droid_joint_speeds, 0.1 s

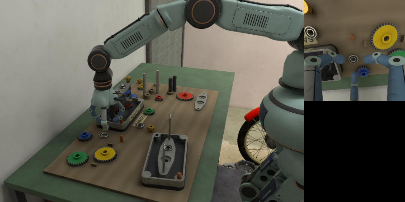R joints -22 66 49 -2 60 -30, 612 263 835, -1 0 -100, 60 80 -1, 44, tips 0 -30 132, 26 15 132, -26 15 133. Torso joints 303. Base. Camera 167 985 1353, 31 -84 -45, -94 -35 -1

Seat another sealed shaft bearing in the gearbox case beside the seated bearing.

[0.06, 0.37, -0.64, 0.04, 0.30, 0.58, 0.69, 0.000, 0.000, 0.000, 0.000, 0.000, 0.000, 0.000, 0.000, 0.000, 0.000, 0.000, 0.000, 0.00]
